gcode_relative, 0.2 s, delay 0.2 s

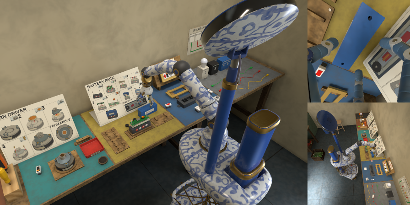R 621 84 92, 2 1 -100, 100 5 2, 82, tips 0 -49 147, 43 25 146, -42 24 146. Base. Camera -491 800 1138, 64 -45 -62, -57 -82 0

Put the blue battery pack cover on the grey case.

G91 G1 X-1.2 Y0.1 Z-17.8 A0.0 B0.0 C0.0 S71.4
M100 (thumb) 0.0 -3.6 0.8
M100 (index) 5.1 3.9 0.9
M100 (middle) -5.5 2.5 0.9
